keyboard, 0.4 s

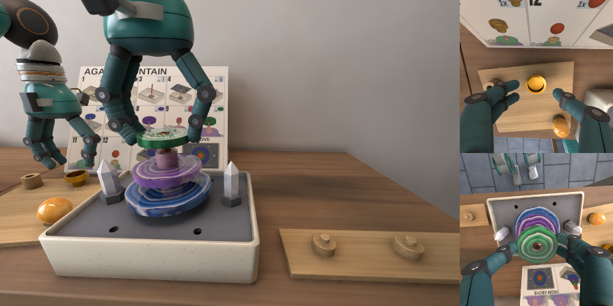R -84 52 222, 0 100 2, -100 0 6, 58, tips 0 -38 145, 12 37 146, -12 38 146. L -327 141 336, 0 100 -1, 100 0 -5, 53, tips 0 35 145, 12 -35 147, -12 -35 146. Base. Head -9 21. Camera 210, 0 35 94, 100 0 0

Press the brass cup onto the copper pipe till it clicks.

R> f13 x15 L> d1 f25 q1 x2 thumb 0 1 0 index 0 1 0 middle 0 1 0
